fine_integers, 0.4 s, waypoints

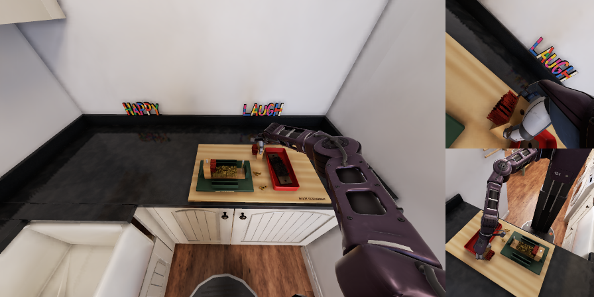R 682 -244 75, 0 0 -100, 99 -11 0, 49, tips 13 6 105, 20 67 105, 5 67 105, -8 34 52, -18 33 47. Camera 134 -9 621, 71 -5 -70, -7 -100 0
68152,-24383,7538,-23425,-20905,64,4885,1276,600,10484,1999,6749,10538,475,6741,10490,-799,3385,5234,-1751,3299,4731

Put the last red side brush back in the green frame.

66977,-23369,14315,-23428,-20902,61,3418,1544,4328,9627,1859,4790,10144,453,4691,9885,-795,3380,4945,-1730,3302,4444
